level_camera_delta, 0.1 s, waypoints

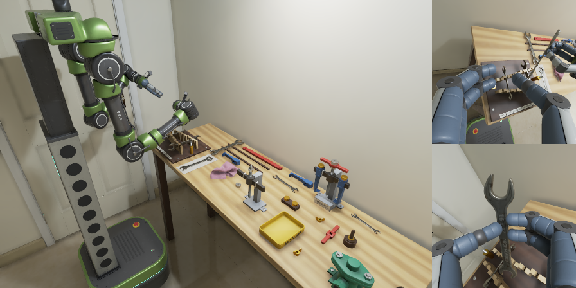R -191 590 1469, 8 38 92, 95 25 -18, 5, tips 0 -11 129, 12 11 130, -12 11 130. L -354 545 1568, 76 64 0, 30 -36 -88, 22, tips 0 20 146, 12 -19 147, -12 -18 147. Base. Camera 1679, -1 50 87, 100 2 0

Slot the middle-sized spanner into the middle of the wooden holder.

R477482487487490553495t500512491i500492496m500492496 L544487416475521496499t500500500i500500500m500500500 B500501500
